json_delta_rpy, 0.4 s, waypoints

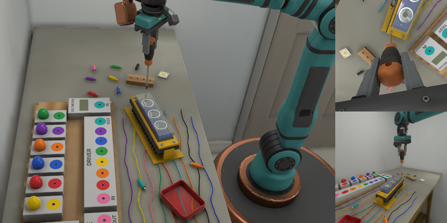R 605 -30 251, 0 0 -100, 64 77 0, 30. Camera 772 1084 971, -17 -74 -65, -99 13 10

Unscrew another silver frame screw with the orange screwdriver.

{"arm": {"position": {"x": -0.3, "y": -0.3, "z": 0.7}, "rotation": {"roll": -0.2, "pitch": -0.3, "yaw": -57.6}, "grip": 0.19}}
